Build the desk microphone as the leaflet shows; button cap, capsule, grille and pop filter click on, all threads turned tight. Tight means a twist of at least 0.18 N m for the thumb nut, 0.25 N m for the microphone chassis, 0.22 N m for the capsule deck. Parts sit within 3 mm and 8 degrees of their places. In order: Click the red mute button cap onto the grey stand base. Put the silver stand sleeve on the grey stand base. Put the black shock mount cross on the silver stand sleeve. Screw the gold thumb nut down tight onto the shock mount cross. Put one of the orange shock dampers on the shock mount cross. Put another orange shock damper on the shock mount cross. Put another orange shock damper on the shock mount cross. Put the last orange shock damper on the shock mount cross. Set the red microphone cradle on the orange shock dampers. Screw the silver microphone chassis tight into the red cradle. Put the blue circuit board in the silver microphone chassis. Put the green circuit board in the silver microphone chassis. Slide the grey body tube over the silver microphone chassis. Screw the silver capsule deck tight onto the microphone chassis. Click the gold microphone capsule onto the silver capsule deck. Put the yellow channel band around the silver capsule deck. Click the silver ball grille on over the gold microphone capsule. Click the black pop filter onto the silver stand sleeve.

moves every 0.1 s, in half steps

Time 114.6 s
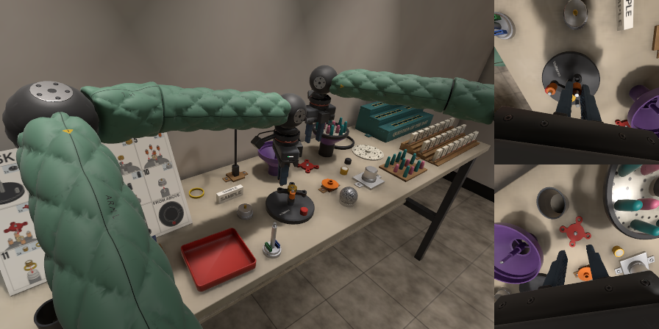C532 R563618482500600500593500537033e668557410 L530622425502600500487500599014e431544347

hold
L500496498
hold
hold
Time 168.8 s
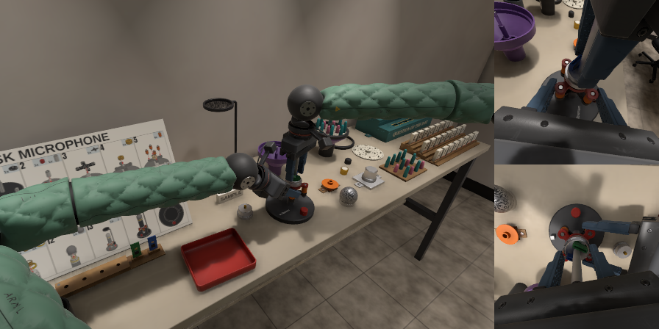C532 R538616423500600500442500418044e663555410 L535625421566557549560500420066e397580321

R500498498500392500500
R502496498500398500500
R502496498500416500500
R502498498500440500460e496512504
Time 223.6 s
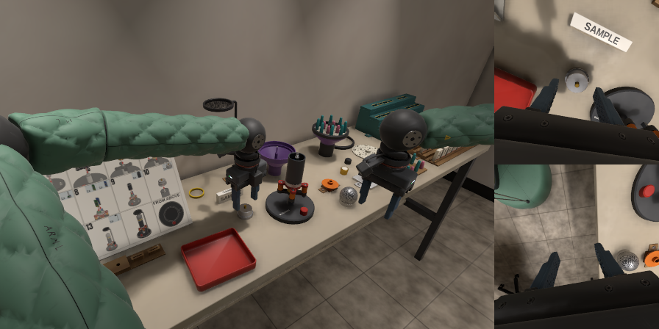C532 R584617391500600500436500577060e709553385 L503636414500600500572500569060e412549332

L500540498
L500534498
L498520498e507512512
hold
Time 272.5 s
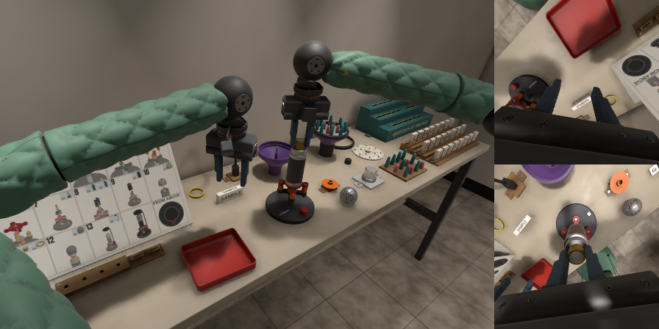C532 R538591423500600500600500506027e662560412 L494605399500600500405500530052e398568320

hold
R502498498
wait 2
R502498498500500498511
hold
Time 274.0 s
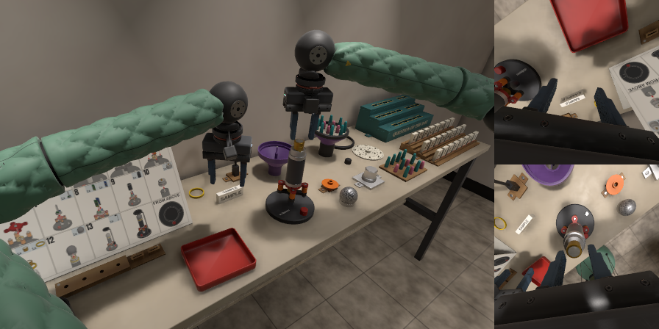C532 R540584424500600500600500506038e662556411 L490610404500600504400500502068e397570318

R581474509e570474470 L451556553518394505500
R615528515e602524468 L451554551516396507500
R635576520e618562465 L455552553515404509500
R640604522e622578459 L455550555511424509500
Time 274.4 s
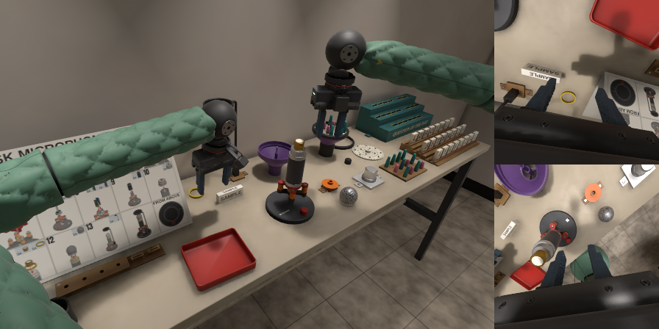C532 R561588427500600500600500506038e683557403 L479622415489599512425500434068e397573319

R633612520e613576453 L455544557506454508500
R609608515500500500500e595566454 L452542561504480504500
R569594508 L452540567
R534574502 L452538565
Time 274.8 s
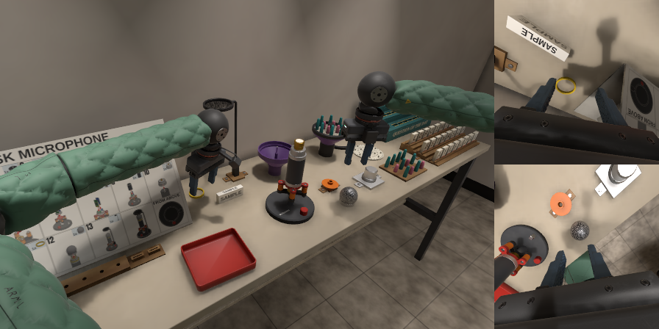C532 R583609431499600500600501506038e703570394 L471631426483598512441500419068e399577323

R512546499 L459534555
R500518498 L474520536
L489506515502500500500
hold
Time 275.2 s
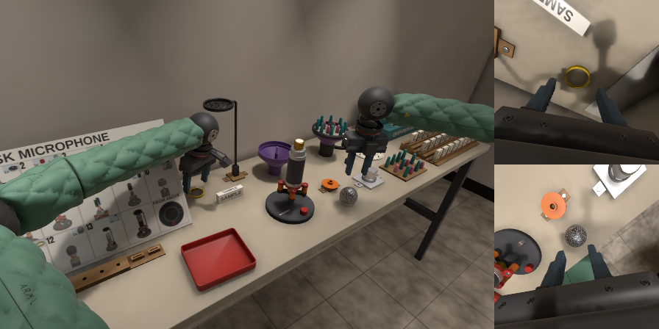C532 R585618431500600500600500506038e705573393 L463638437483598512441500419068e401580326

L500496498
hold
hold
hold
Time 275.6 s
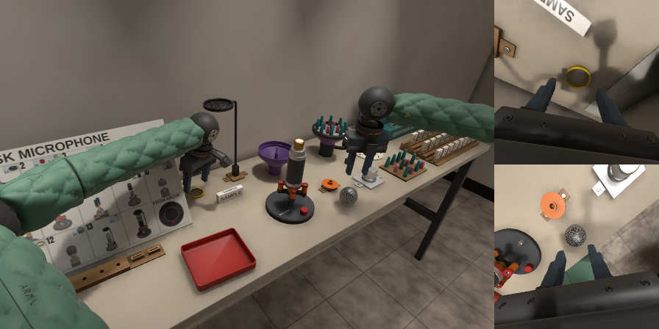C532 R585618431500600500600500506038e705573393 L464637437483598512441500419068e401580326

hold
hold
R498494496
hold
R498496496
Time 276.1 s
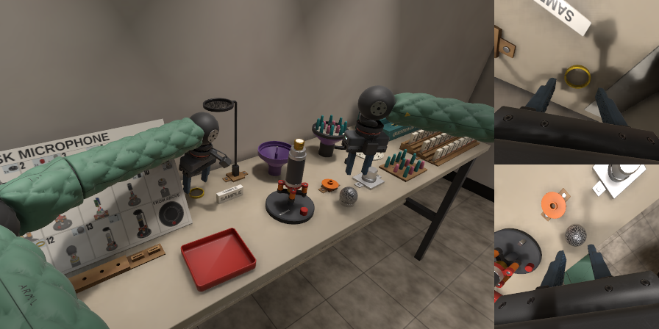C532 R585617431500600500600500506038e705573393 L464637437483598512441500419068e401580326

hold
hold
L498502498
L496510500e509502511
L496522500e507510510
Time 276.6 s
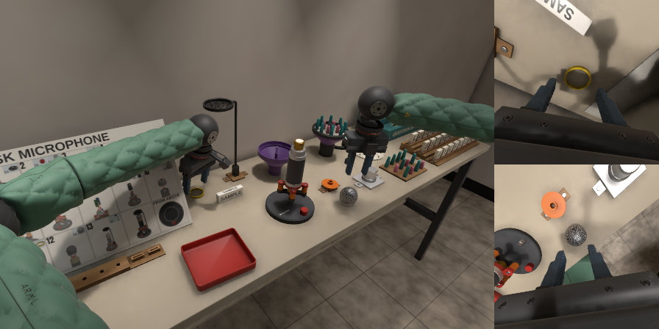C532 R585618431500600500600500506038e705573393 L463639437483598512441500419068e401580326

L500528498
L500526498
L498516498
L498504498
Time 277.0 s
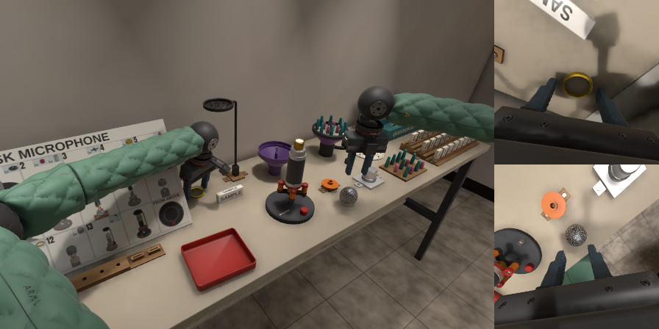C532 R585617431500600500600500506038e705573393 L463644438483598512441500419068e401583326

L500500496
L500498496500500500460
L500498498500500500460
L500496498500500500460
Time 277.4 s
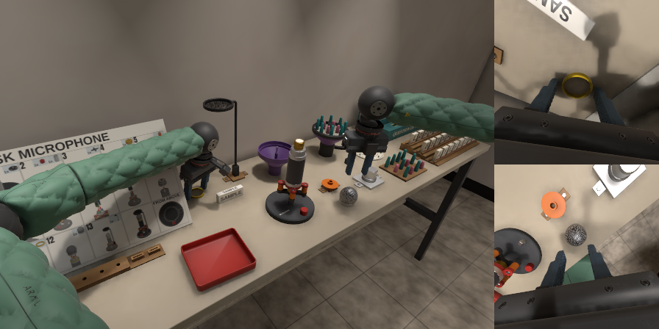C532 R585617431500600500600500506038e705573393 L463645437483598512441500419051e401583326

L500496498500500500460
L498496498500500500490
L498498498500500500490
L500498498500500500490
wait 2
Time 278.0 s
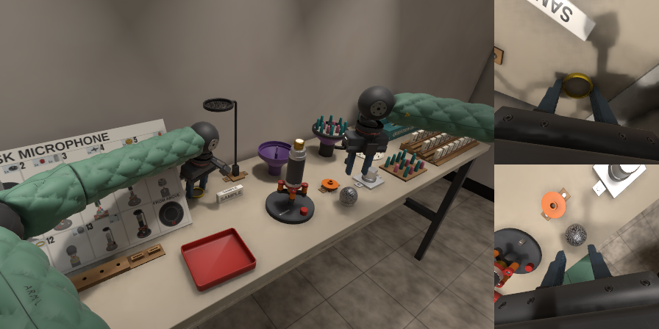C532 R585617431500600500600500506038e705573393 L463645437483598512441500419048e401583327

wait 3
L498488498
L500480496
L503472490
L511464479
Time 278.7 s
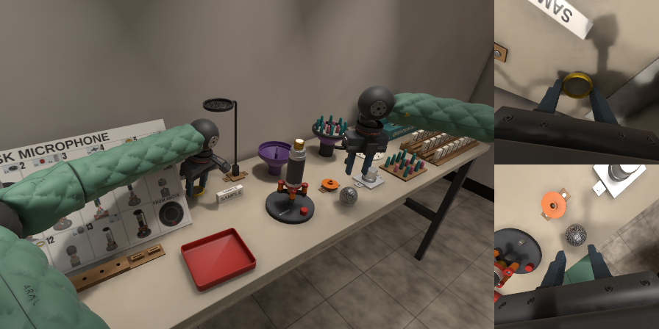C532 R585617431500600500600500506038e705573393 L463642437483598512441500419048e401582326

L520450467
L527436456e498474494
L533428450e498466492
L535424448500498500500
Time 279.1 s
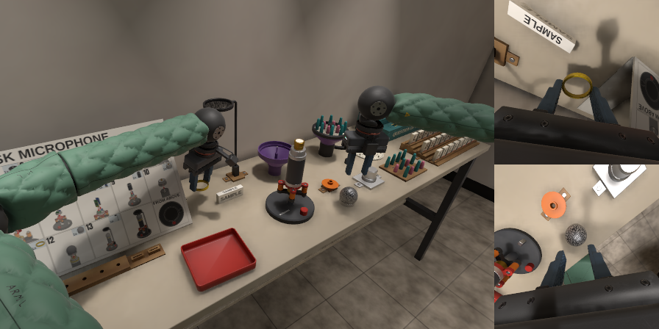C532 R585617431500600500600500506038e705573393 L468631430483598513441500419048e399575323

L539424456498486500500
L546420465498468498500
L565410480500438498500
L581400489500412500500e564446568
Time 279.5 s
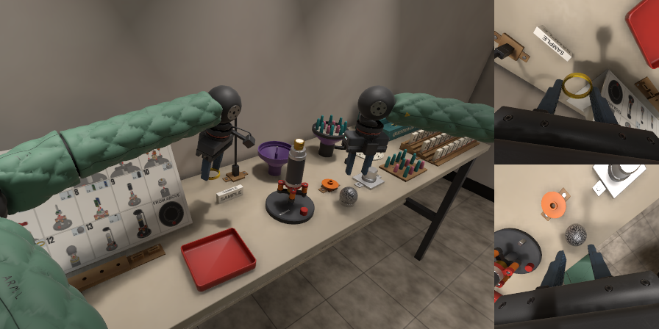C532 R585617431500600500600500506038e705573393 L480612422481598508463501407048e403567327

L590396495498402502500e579436575
L592394496498398500500e580438569
L592398496500396500500e582442563
L592402496500396500500e577446553
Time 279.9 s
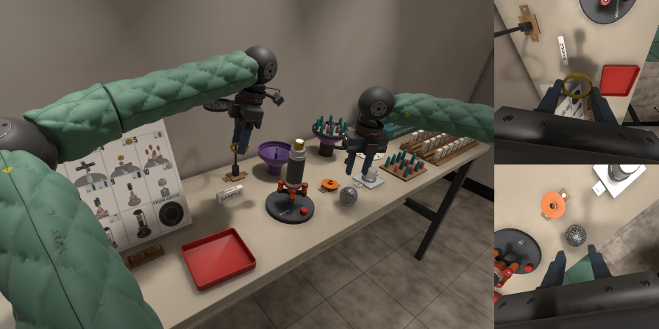C532 R585618431500600500600500506038e705573393 L499591421481598492535500406048e418553340

L594418496500396500500e575452548
L594448496500396500500e569464542
L594474498502398500500e562456528
L592488500502398500500e559442518
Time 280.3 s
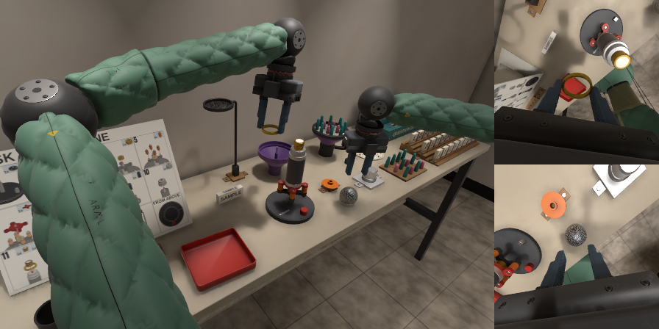C532 R585618431500600500600500506038e705573393 L520579421491598481590500457048e432541347

L590494499502400500500e553454517
L578506499502412498500e539480518
L560516500500434498500e529500518
L530522500500464498500
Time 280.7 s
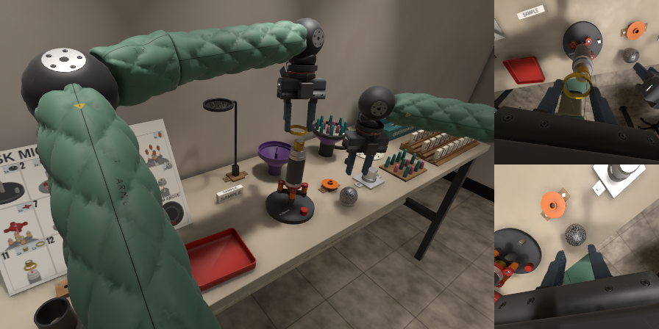C532 R585617431500600500600500506038e705573393 L537580422504598479598500518048e440533349

L510522497502486500500
L500512496
hold
hold
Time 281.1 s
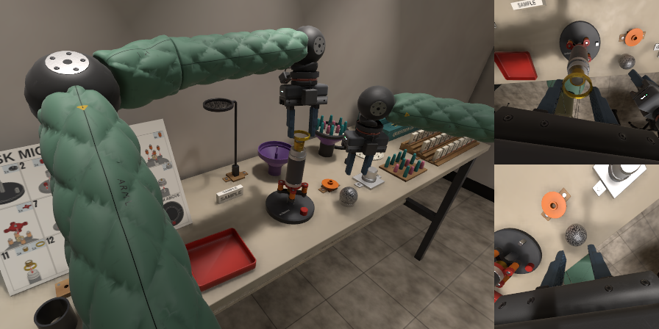C532 R585617431500600500600500506038e705573393 L538583422505598480597500524048e440534349

hold
L498502500
L498506500
L500516500
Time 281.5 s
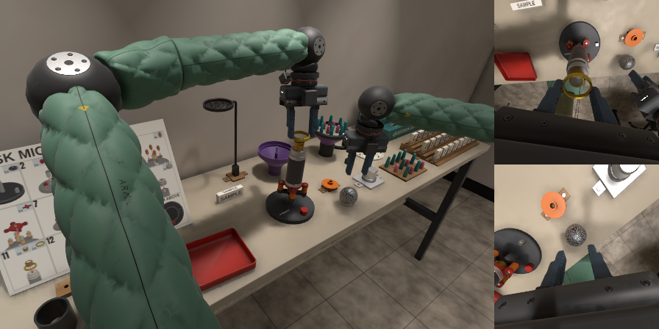C532 R585617431500600500600500506038e705573393 L538584423505598480597500524048e440534350

L500524498
L500532496
L498532496
L498532496e503522512
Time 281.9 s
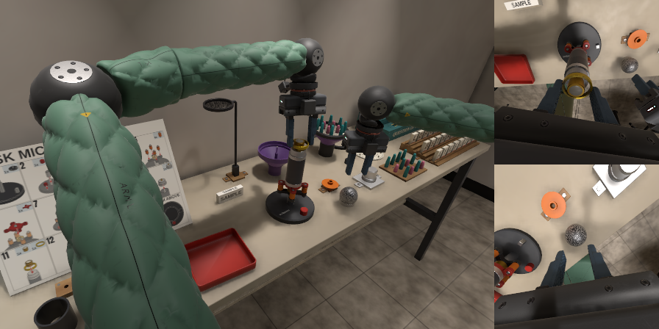C532 R585617431500600500600500506038e705573393 L539591423505598480597500524048e439538351

L498528498e505518512
L500522498e505518512
L500524498500500498500e503522512
L498508498
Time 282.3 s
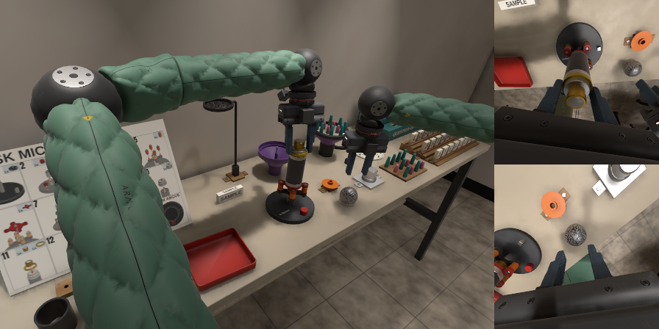C532 R585618431500600500600500506038e705573393 L539596423505598480597500524048e439539351

hold
hold
L500500498
L500500498500500500511
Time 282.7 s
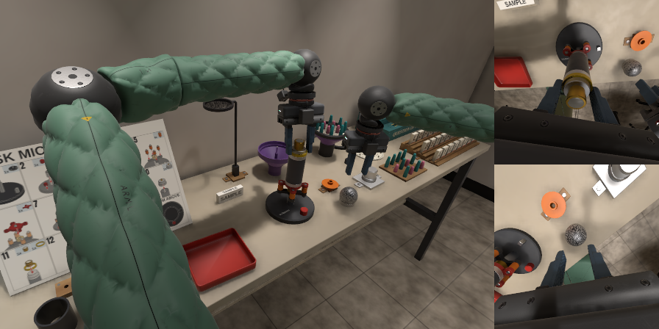C532 R585617431500600500600500506038e705573393 L538596422505598480597499524048e439540351

hold
hold
hold
R498498496500498500500 L498492496
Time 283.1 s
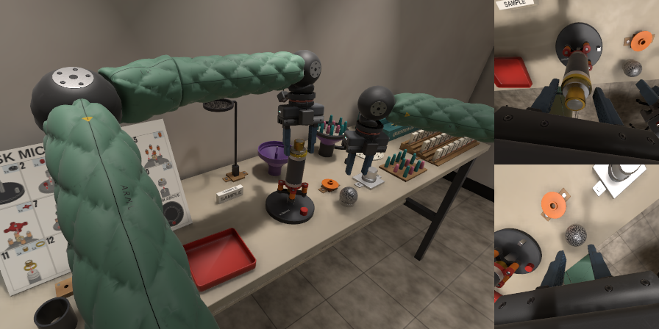C532 R585617431500600500600500506038e705573393 L539597423505598480597500524059e439540351

R498512498500490500500 L498484498
R498530498500482500536 L498472498
R498540498500478500500 L496442496
R496542498500476500500 L487414491e507472492
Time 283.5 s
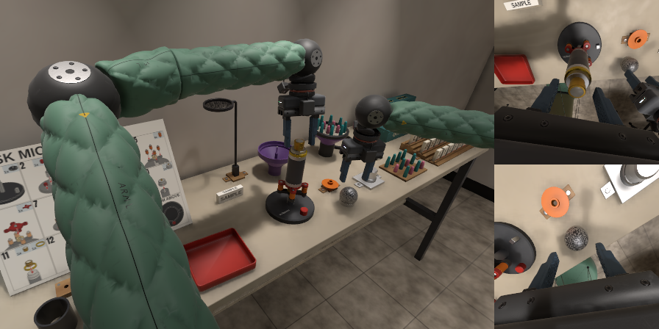C532 R585625431500600500598500520073e705576393 L538588423505598480597500524059e439537350

R496524498 L458410476506500502500e482464469
R498506496500494500500 L427428458510500503500e449472447
L394468444514500503500e418494431
L380514437514500503500e399518422
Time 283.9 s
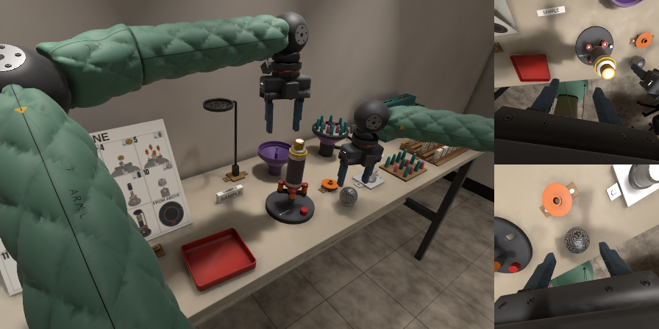C532 R585627431500600500597500525074e705577394 L521577413503599488597500524059e428530338

L374562436514500503500e391542416
R500498500 L380590437514500505500e397556418
L399602446512500505500e414564431
L421598457510500503500e432558444
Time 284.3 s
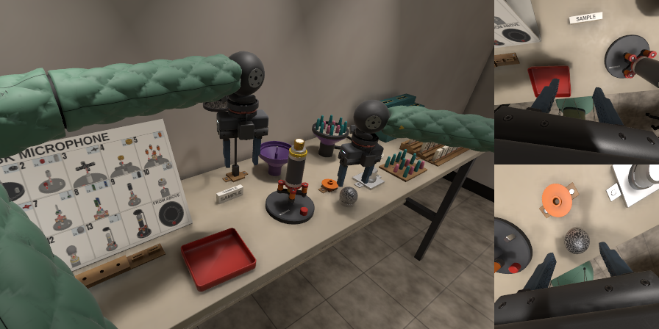C532 R585627431500600500597500525074e705578393 L498597401500600499597500524059e406540319

L456572475
L481544487
L498516496
L500504498
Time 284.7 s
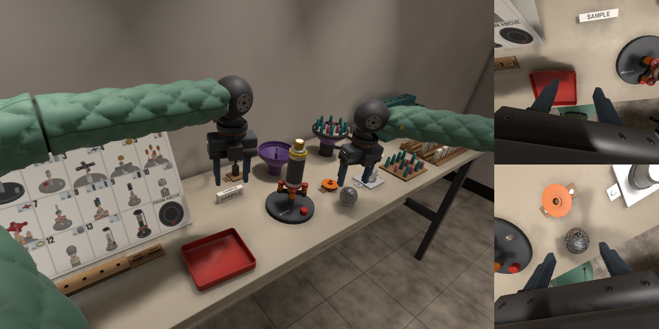C532 R585627431500600500597500525074e705578393 L494605399500600500597500524059e400546314

hold
hold
R498502496
R500510496
R500526498
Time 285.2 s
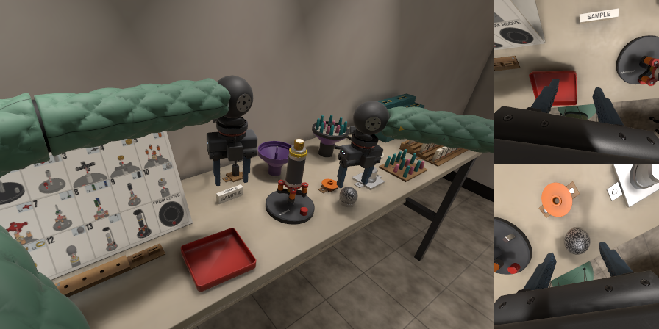C532 R584628431500600500597500525074e705578393 L494605399500600500597500524059e400546314

R500540498e490510507
R498548498e492512506
R498544498e494520506
R500530498
